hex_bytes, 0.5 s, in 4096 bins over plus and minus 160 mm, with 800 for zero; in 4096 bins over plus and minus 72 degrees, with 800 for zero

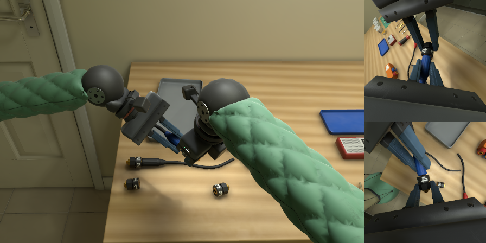R 34 555 488, -18 94 29, 72 -7 69, 26. L -3 557 527, 76 61 -20, -60 57 -56, 20. Camera 1545, 1 68 73, 100 -1 0

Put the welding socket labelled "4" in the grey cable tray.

800800800800800800FFC7FE80B7F799880398CFFF
